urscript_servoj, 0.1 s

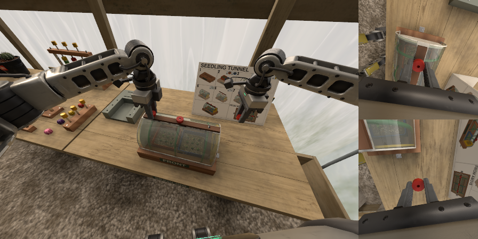R joints 81 62 -81 107 -94 92 -34, 424 -286 191, 0 0 -100, 98 -19 0, 26. L joints 82 22 -78 90 -98 99 137, 462 60 210, 0 0 -100, 94 -35 0, 25. Torso joints 473. Base. Head -6 47. Camera 119 -8 532, 68 -7 -73, -10 -99 0
servoj([1.4094, 1.0762, -1.4128, 1.8697, -1.6412, 1.6124, -0.5933]) # right
rq_move(195) # right
servoj([1.4303, 0.3818, -1.3639, 1.5756, -1.7057, 1.7241, 2.3831]) # left
rq_move(197) # left
set_torso([0.473])
set_base([0.000, 0.000, 0.0000])
set_head([-0.1041, 0.8201])

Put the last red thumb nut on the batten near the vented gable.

servoj([1.4262, 1.0351, -1.4042, 1.9031, -1.6293, 1.6379, -0.6762]) # right
rq_move(255) # right
servoj([1.4303, 0.3829, -1.3641, 1.5778, -1.7074, 1.7231, 2.3840]) # left
rq_move(255) # left
set_base([0.000, 0.000, 0.0001])
set_head([-0.1060, 0.8201])
